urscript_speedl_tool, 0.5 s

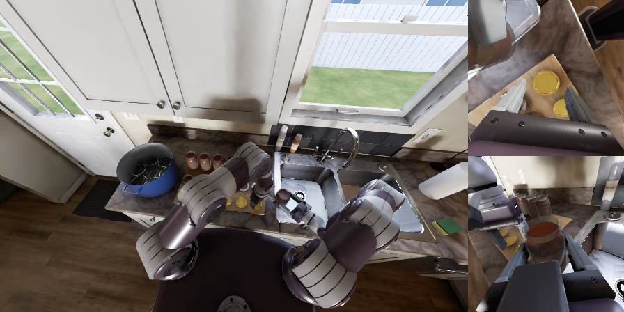R 263 779 333, -59 25 77, 79 0 61, 75. L 132 827 338, 0 100 0, -80 0 -60, 76. Base. Camera 895, 0 78 62, 100 0 0

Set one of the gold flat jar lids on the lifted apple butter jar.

speedl(in_tool([0.000, 0.000, 0.000, 0.00, 0.00, 0.00]), a=5) # right
rq_move(80) # right
speedl(in_tool([-0.004, 0.004, 0.025, 0.00, 0.00, 0.00]), a=5) # left
rq_move(50) # left
set_base([0.000, 0.000, 0.000])
